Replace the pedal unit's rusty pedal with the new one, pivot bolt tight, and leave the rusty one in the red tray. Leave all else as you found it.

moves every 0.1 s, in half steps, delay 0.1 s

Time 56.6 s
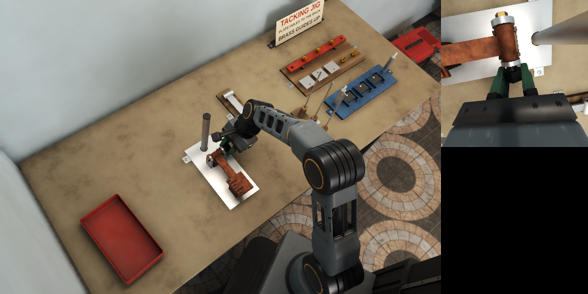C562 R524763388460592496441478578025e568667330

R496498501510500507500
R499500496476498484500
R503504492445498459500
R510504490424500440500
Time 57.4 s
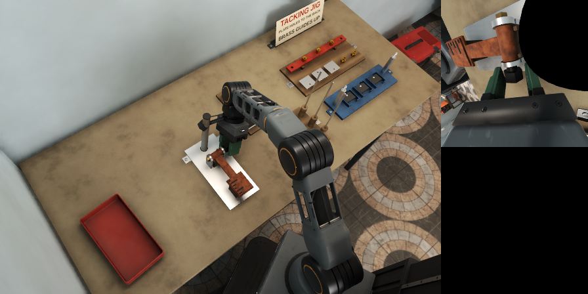C562 R526763386501583444448548570038e560681343

R500500497489500494500
R496504501521500519500
R491504505554500543500
R488504511573500560500
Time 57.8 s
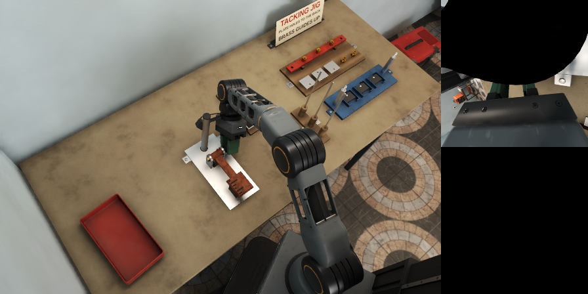C562 R526763386500582443448549570025e557686347

R487502512583500568500
R486498511581500566513
R488496511566500553500
R493496507543500534500
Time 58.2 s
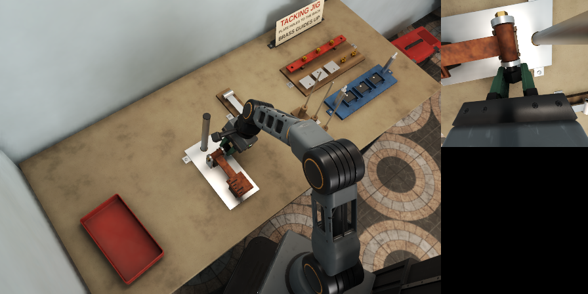C562 R524763388460592496441478578025e568667330

R499498501510500507500
R504500496476500484500
R504504493445498459500
R510504490425500441500
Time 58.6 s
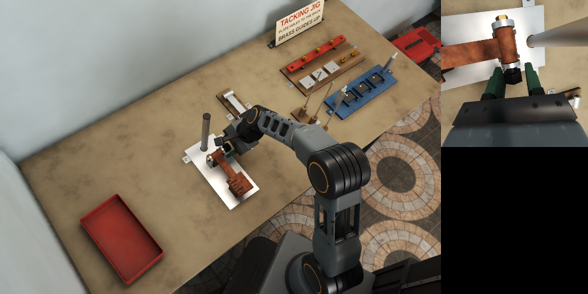C562 R524763388460591496441478578038e570665327

R514500489416500431500
R513496488417500432462
R507496490432500446500
R504496493453500462500
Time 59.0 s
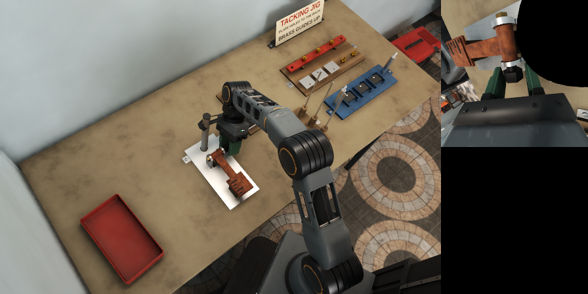C562 R526763386500583444448548570038e560681343

R502496493474498481500
hold
hold
hold
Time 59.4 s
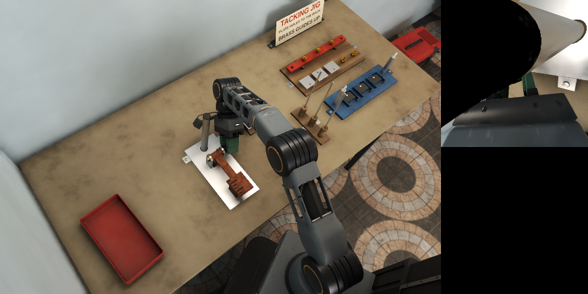C562 R526762385510572431454565561025e555692350

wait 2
R499502501514500512500
R496504504533500526500
R493506507557500546500
R490506510573500560500
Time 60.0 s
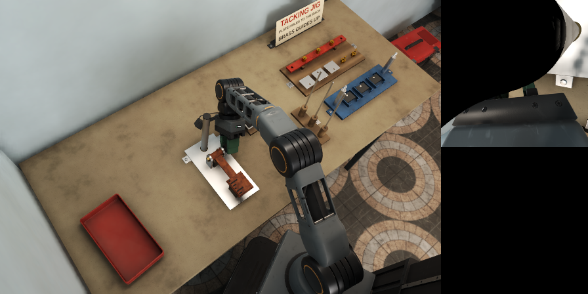C562 R526763386504580439449554567025e557686347

R487504512581500566500
R487500512579500566513
R490498510563500553500
R493498507543500534500
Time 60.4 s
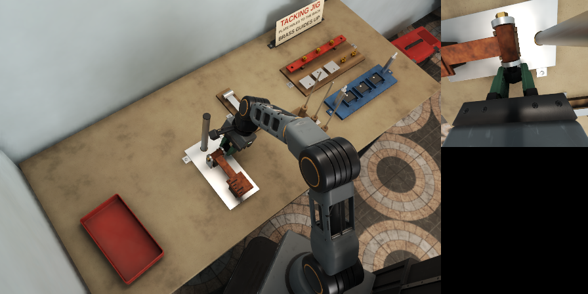C562 R524763388465593490440486579025e568667330

R497500503510500507500
R501500499478500482500
R504502493445498459500
R509502489425500441500
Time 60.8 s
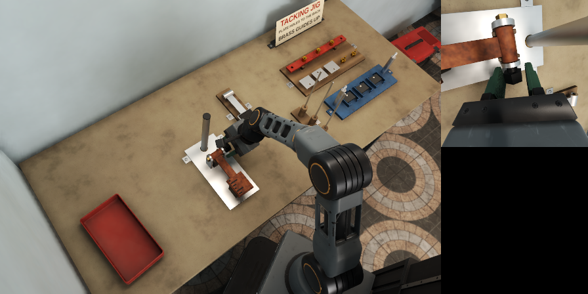C562 R524763388457590501442472577038e570665327

R513502490416500431500
R512498489417500432462
R510496490432500446500
R506496492454500463500
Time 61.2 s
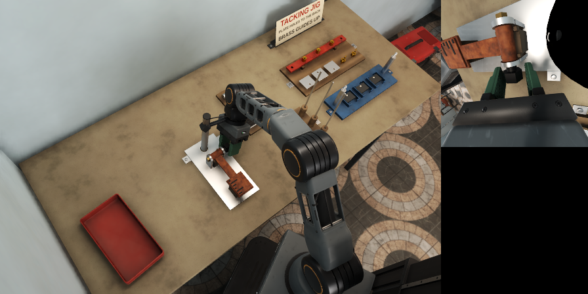C562 R526763386496586449445541573038e560681343

R500498497487500493500
R496502501521500519500
R494504505554500543500
R490504512575500559500
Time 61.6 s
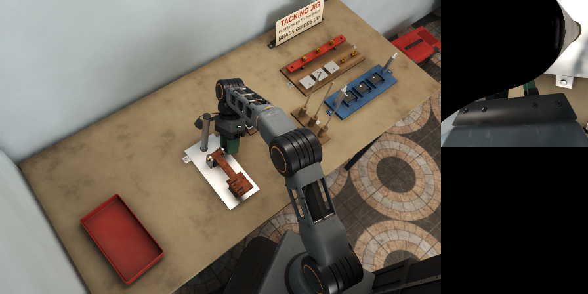C562 R526763386503579439450554567025e557687347

R487502512584500569500
R487498512583500568513
R490496510566500553500
R494496508543500534500
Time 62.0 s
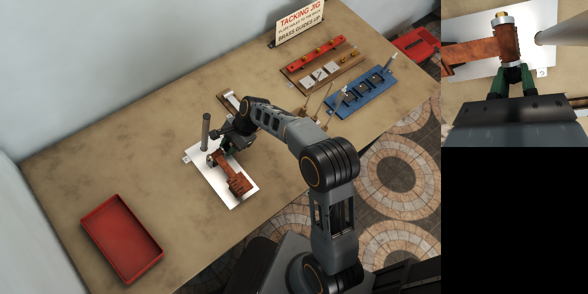C562 R524763388464593490440485579025e568667330

R499498501508500506500
R503500497476500484500
R503504492445498459500
R509502489425500441500
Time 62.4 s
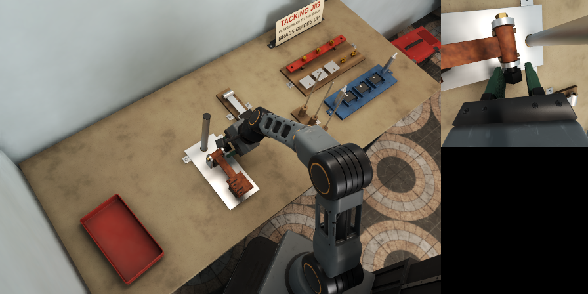C562 R524763388457590500442472577038e570665327

R514500489416500431500
R513496488417500432462
R509496492432500446500
R504496493454500463500
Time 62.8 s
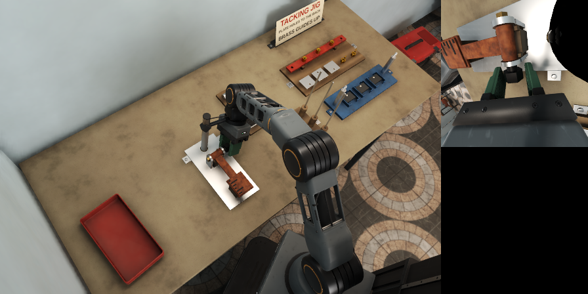C562 R526763386496586449445540573038e560681343

R502500496487498493500
R496504501521498519500
R491506505552500544500
R488506508573500560500
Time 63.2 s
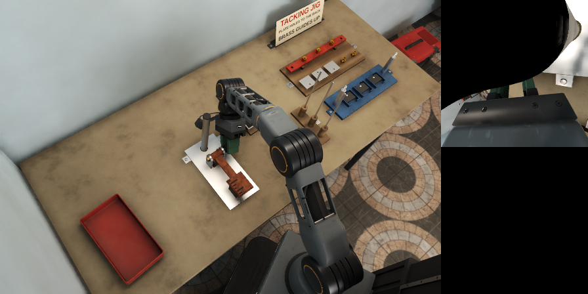C562 R526763386504579439450554568025e557686347

R486504511583500568500
R486500511581500566513
R490498510565500552500
R493498507543500534500
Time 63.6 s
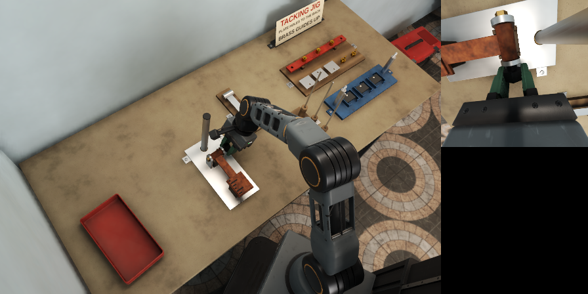C562 R525763388465593491441485579025e568667330

R497498503508498509500
R503500497476498484500
R504504493445500459500
R510502490425500441500
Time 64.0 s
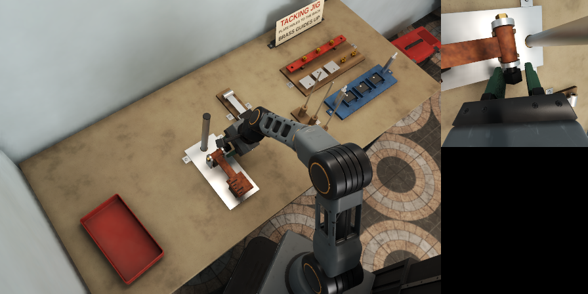C562 R524763388457590500442472576038e570665327

R514500489416500431500
R513496488417500432462
R509496489432500446500
R504496493454500463500
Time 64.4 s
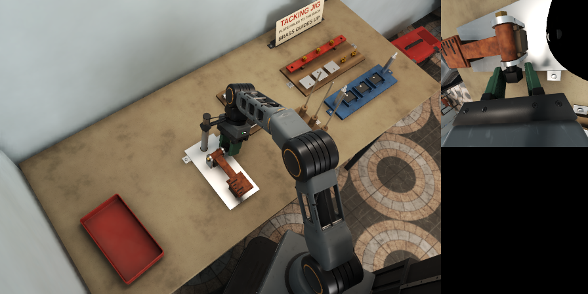C562 R526763386496586449445541573038e560681343

R499498496489500491500
R496502501522498518500
R490504507554500546500
R488504511573500560500
